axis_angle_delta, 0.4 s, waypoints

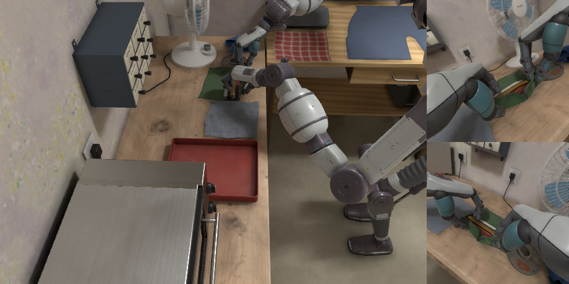R 681 -255 878, 7 29 -95, 97 19 13, 0, tips 21 51 154, 31 67 155, 5 62 155. L 710 -131 859, 25 -30 -92, -90 27 -33, 38, tips 21 -28 153, 30 -86 155, 6 -87 155. Base. Camera 677 1075 1855, 8 -67 -74, -100 -7 -4

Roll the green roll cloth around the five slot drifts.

right position: 0.0 0.0 0.0; thumb: 0.1 1.4 -0.4; index: -0.1 -0.9 -0.3; middle: 0.1 -0.5 -0.3
left position: -0.3 0.4 0.4; rotation: 0.29 0.96 0.02 1.2; gripper: 2.4; thumb: 0.0 -0.6 0.0; index: 0.0 0.9 0.0; middle: 0.0 0.8 0.0
base: 0.0 0.0 0.0
